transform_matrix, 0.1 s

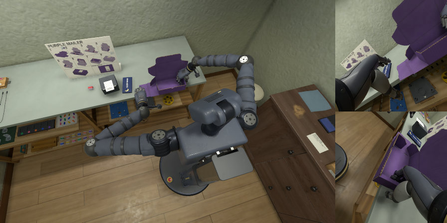R 568 -87 822, -2 -14 -99, 12 98 -14, 24, tips 15 27 124, 21 66 125, 4 67 125, -13 67 121, -28 69 109. L 474 248 887, 47 -2 -88, -88 5 -47, 96, tips 15 12 123, 21 -106 124, 4 -107 125, -12 -106 122, -28 -104 102. Base. Camera -113 254 1810, 42 -14 -90, -27 -96 2
right matrix: -0.993 0.120 -0.019 0.568 0.121 0.983 -0.139 -0.087 0.002 -0.141 -0.990 0.822; gripper: 0.024; thumb: 0.015 0.027 0.124; index: 0.021 0.066 0.125; middle: 0.004 0.067 0.125; ring: -0.013 0.067 0.121; little: -0.028 0.069 0.109
left matrix: -0.053 -0.879 0.474 0.474 -0.999 0.048 -0.022 0.248 -0.004 -0.474 -0.880 0.887; gripper: 0.096; thumb: 0.015 0.012 0.123; index: 0.021 -0.106 0.124; middle: 0.004 -0.107 0.125; ring: -0.012 -0.106 0.122; little: -0.028 -0.104 0.102
base: 0.000 0.000 0.000

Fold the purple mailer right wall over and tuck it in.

right matrix: -0.995 0.103 -0.015 0.568 0.104 0.987 -0.124 -0.086 0.002 -0.125 -0.992 0.823; gripper: 0.025
left thumb: 0.015 0.013 0.123
